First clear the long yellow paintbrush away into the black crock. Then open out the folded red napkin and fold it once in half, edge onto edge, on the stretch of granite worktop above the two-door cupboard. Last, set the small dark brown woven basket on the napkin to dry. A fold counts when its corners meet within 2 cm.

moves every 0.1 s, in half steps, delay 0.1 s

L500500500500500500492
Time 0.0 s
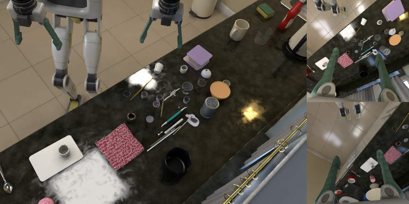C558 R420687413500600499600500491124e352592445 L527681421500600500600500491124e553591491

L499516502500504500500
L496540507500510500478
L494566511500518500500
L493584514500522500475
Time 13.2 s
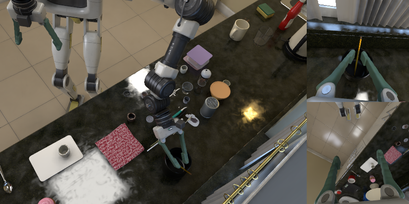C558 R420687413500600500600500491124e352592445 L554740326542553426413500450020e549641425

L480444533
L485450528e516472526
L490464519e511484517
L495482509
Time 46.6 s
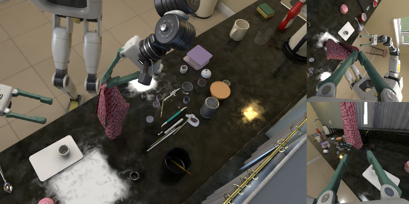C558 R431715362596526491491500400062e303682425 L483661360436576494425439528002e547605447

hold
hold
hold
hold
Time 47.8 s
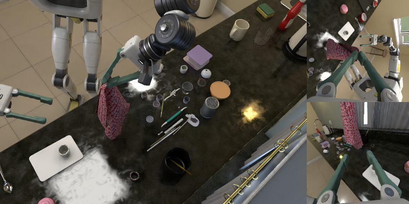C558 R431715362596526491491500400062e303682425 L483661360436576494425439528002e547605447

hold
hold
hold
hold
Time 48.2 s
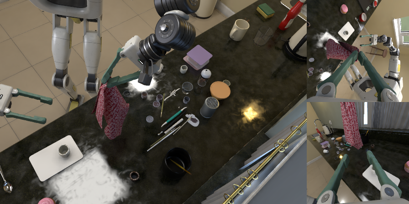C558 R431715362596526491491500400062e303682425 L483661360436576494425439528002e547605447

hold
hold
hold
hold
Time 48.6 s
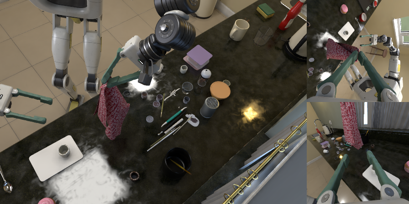C558 R431715362596526491491500400062e303682425 L483661360436576494425439528002e547605447

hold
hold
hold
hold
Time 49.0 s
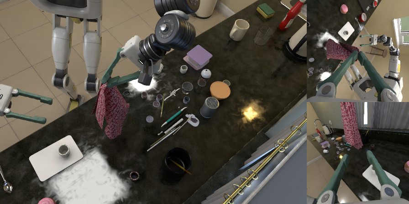C558 R431715362596526491491500400062e303682425 L483661360436576494425439528002e547605447

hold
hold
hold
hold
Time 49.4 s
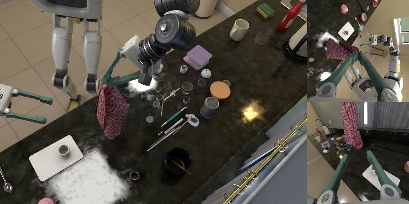C558 R431715362596526491491500400062e303682425 L483661360436576494425439528002e547605447

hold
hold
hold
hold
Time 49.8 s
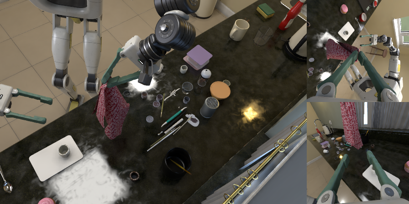C558 R431715362596526491491500400062e303682425 L483661360436576494425439528002e547605447

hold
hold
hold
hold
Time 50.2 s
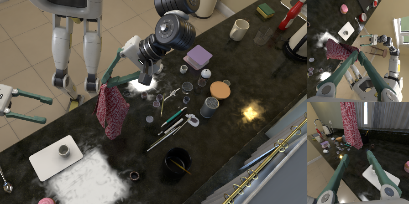C558 R431715362596526491491500400062e303682425 L483661360436576494425439528002e547605447

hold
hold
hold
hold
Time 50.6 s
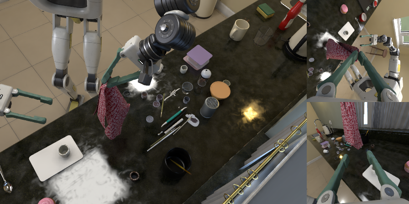C558 R431715362596526491491500400062e303682425 L483661360436576494425439528002e547605447

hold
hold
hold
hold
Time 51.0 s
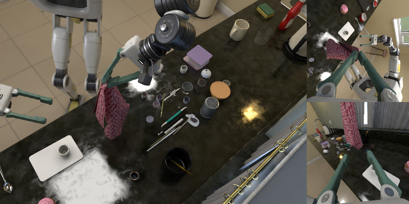C558 R431715362596526491491500400062e303682425 L483661360436576494425439528002e547605447

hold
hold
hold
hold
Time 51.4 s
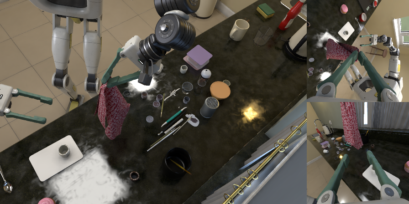C558 R431715362596526491491500400062e303682425 L483661360436576494425439528002e547605447

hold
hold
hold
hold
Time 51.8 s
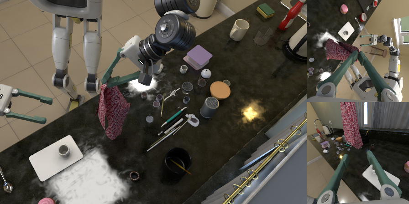C558 R431715362596526491491500400062e303682425 L483661360436576494425439528002e547605447

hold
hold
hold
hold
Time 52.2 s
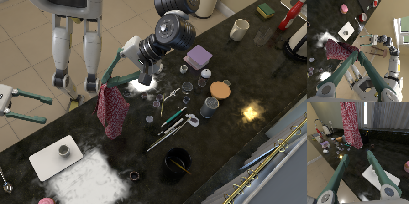C558 R431715362596526491491500400062e303682425 L483661360436576494425439528002e547605447

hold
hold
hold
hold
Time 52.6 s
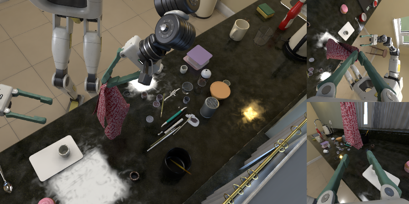C558 R431715362596526491491500400062e303682425 L483661360436576494425439528002e547605447

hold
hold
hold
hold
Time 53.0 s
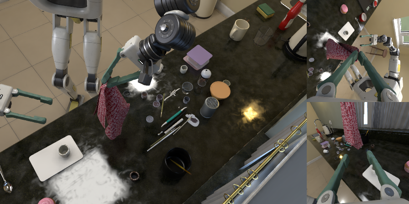C558 R431715362596526491491500400062e303682425 L483661360436576494425439528002e547605447

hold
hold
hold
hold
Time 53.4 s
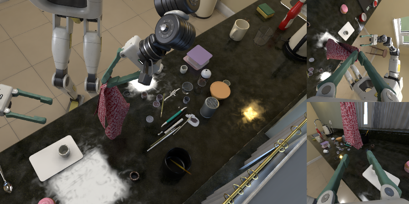C558 R431715362596526491491500400062e303682425 L483661360436576494425439528002e547605447

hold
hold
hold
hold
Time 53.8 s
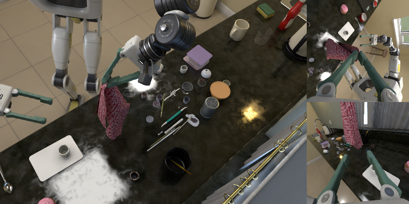C558 R431715362596526491491500400062e303682425 L483661360436576494425439528002e547605447

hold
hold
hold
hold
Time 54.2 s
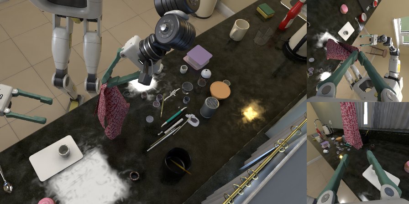C558 R431715362596526491491500400062e303682425 L483661360436576494425439528002e547605447

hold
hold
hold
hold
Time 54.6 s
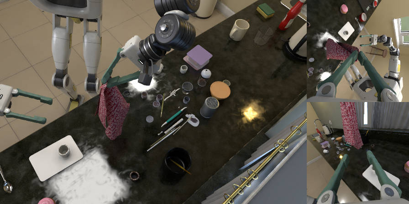C558 R431715362596526491491500400062e303682425 L483661360436576494425439528002e547605447

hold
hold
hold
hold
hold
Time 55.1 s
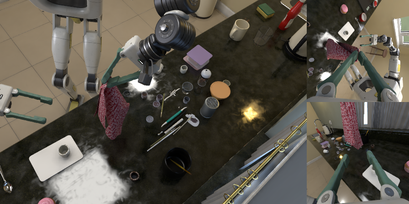C558 R431715362596526491491500400062e303682425 L483661360436576494425439528002e547605447

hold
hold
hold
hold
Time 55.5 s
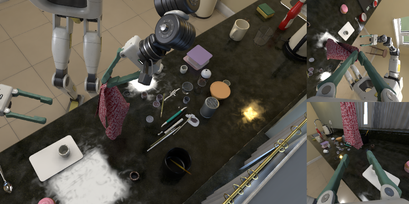C558 R431715362596526491491500400062e303682425 L483661360436576494425439528002e547605447

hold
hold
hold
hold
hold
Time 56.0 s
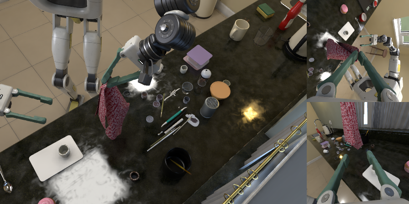C558 R431715362596526491491500400062e303682425 L483661360436576494425439528002e547605447

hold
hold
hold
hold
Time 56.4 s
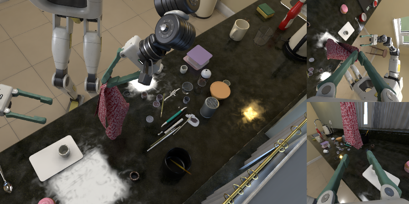C558 R431715362596526491491500400062e303682425 L483661360436576494425439528002e547605447

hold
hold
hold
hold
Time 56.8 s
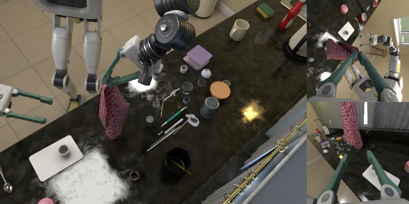C558 R431715362596526491491500400062e303682425 L483661360436576494425439528002e547605447

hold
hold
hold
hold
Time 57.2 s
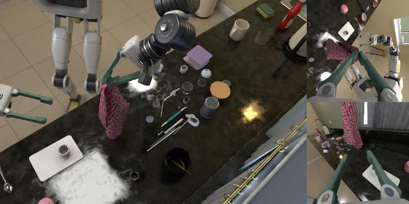C558 R431715362596526491491500400062e303682425 L483661360436576494425439528002e547605447

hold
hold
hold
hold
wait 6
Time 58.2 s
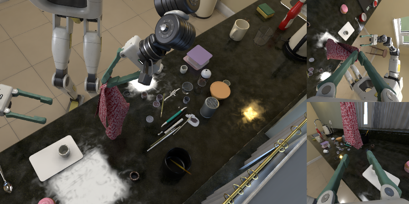C558 R431715362596526491491500400062e303682425 L483661360436576494425439528002e547605447

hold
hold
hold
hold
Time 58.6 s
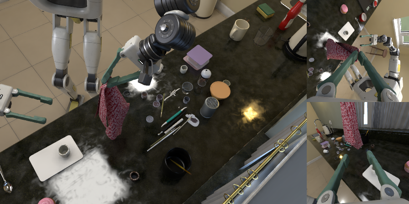C558 R431715362596526491491500400062e303682425 L483661360436576494425439528002e547605447

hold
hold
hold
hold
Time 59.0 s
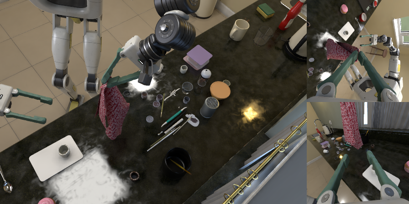C558 R431715362596526491491500400062e303682425 L483661360436576494425439528002e547605447

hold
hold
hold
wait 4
R504500500500498500497 L500500500500504500500
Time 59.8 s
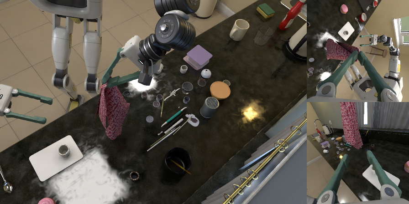C558 R431715362596526491491500400062e303682425 L483661360436576494425439528002e547605447

R510500503500496500496 L500500500500508500500
R520500506501494498500 L499500502500516500500
R528502506499492497495 L499500502500522500500
R535502507499490497500 L499500502500528500500
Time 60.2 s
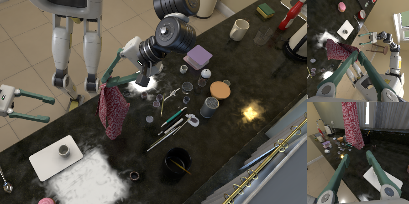C558 R434715363597525495495500400056e305682424 L483661360435576500428439534002e545604445

R538500509500488496497 L501500503500530500500
R530500507501490498500 L501502503500522500500
R518502505501494498500 L501502503500514500500
R512500504 L499498502500510500500
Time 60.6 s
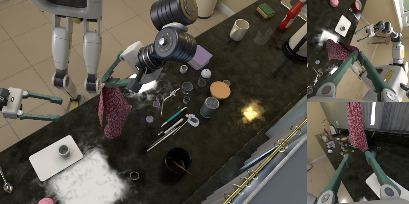C558 R441715364597523502502500400052e313683421 L483661360436576511435439546002e538603440

R510500503500498500500 L499500502500508500500
R510500503500496500500 L500500500500508500500
R511500501501496498500 L501500498500508500500
R512500502501496498500 L499500497500508500500e494500494
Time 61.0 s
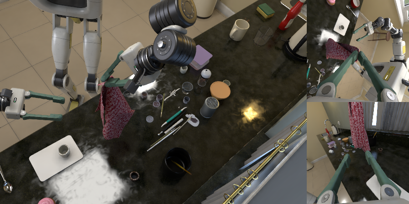C558 R443715365597522505505501400052e315683420 L483661361437576515439440551002e535603437

R512500502 L498500499500508500500e501502498
R512500504498496499497 L500500504500510500500e505506496
R513502505 L500498504501510503500e507516488
R514500503500496500500 L501500503499510502500e505524482
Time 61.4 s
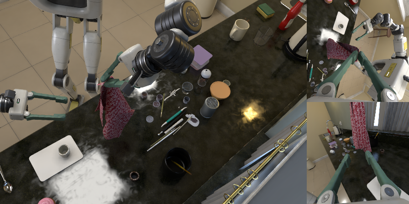C558 R446715365597521507507500400051e318683419 L483661361439577520442440555002e534603436

R512502502501496498500 L502504501500510500500
R512500502501496498500 L502500501501512503500
R514498503501496498500 L499498502501512503500e500524479
R514500503500496500500 L498500504500512500500
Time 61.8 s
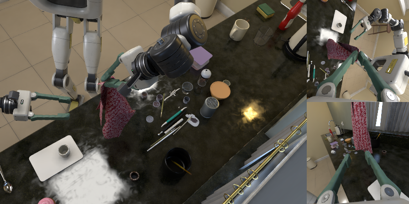C558 R449715366597520510510501401049e321683418 L483661361440576525447439559002e534608433

R518500505498494499500 L499500502500514500500e494524477
R528500508499490497500 L499498502500522500500e493544462
R537502508502488496496 L501500503500530500500e492564451
R537502506502490496500 L501504503502530501500e487572448
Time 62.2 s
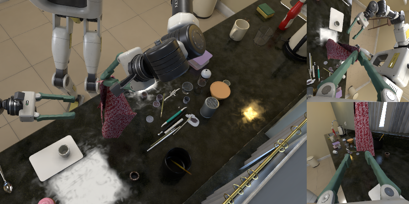C558 R454715367597519516516500401049e327683417 L483661362445577532455440566002e533613427

R531500505499492497500 L501504503502522501500e489568456
R520500506499494497500 L501502503502512501500
R511500506500496500500 L502500505502506501500
R505498503500498500500
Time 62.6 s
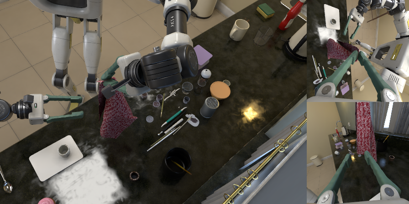C558 R459715368596517522522500402045e336683416 L484661362449577540465440571002e531626419

hold
hold
hold
hold
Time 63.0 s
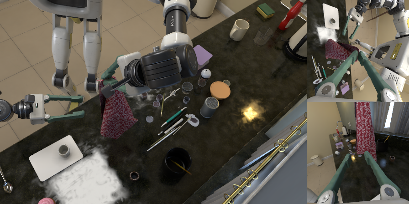C558 R460715368596517522522500403045e337683416 L483661363450576540465439571002e531626419

R499500502
hold
hold
hold
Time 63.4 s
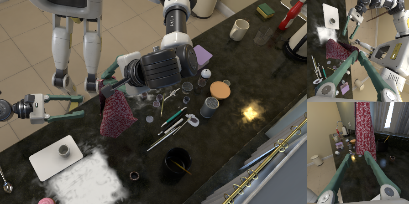C558 R460715369596517522522500403045e337683416 L483661363450576540465439571002e531626419

hold
hold
hold
hold
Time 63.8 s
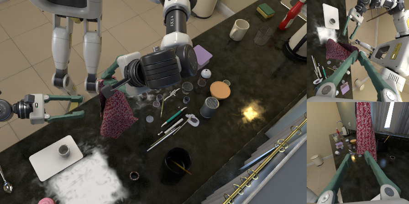C558 R460715369596517522522500403045e337683416 L483661363450576540465439571002e531626419

hold
hold
hold
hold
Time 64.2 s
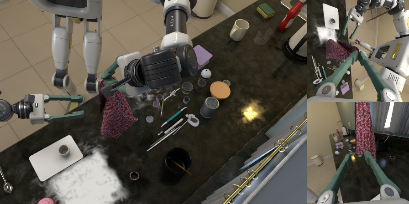C558 R460715369596517522522500403045e337683416 L483661363450576540465439571002e531626419

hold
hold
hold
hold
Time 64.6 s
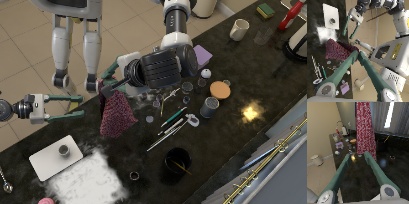C558 R460715369596517522522500403045e337683416 L483661363450576540465439571002e531626419

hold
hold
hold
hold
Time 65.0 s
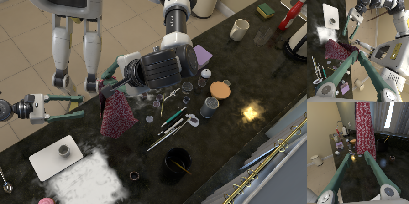C558 R460715369596517522522500403045e337683416 L483661363450576540465439571002e531626419

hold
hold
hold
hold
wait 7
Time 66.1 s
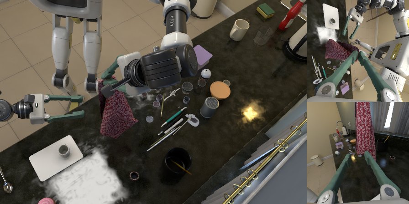C558 R460715369596517522522500403045e337683416 L483661363450576540465439571002e531626419

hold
R516504513508500497495
R529506527516502495490
R538508536519502494500
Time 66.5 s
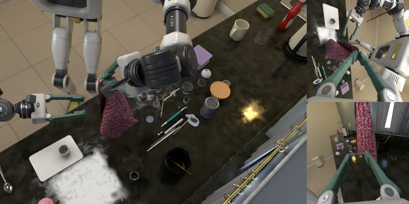C558 R462716370596515523522504403045e338684416 L483661363450576540465439571002e531626419

R538506536519502494490
R538508531517502493500
R539506525513502493500
R536504512506502497500
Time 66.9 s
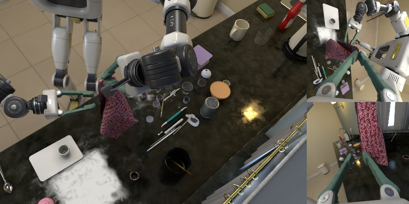C558 R470717377597508523521516404032e340691418 L483661363450576540465439571002e531626419

R532504503503500499500
R529502502
R528504503
R527502505
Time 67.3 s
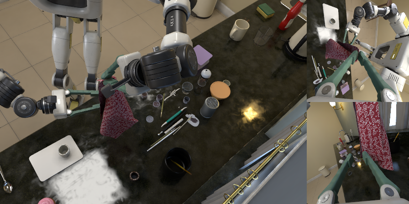C558 R477718379597507523521517404032e346694418 L483661363450576540465439571002e531626419

R523502503
R514502503
hold
R500500500 L498500499
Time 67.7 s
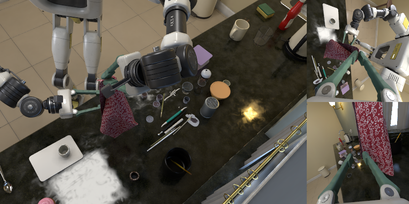C558 R481718379597507523521517404032e350694419 L483661363450576540465439571002e531626419

hold
hold
hold
hold
hold
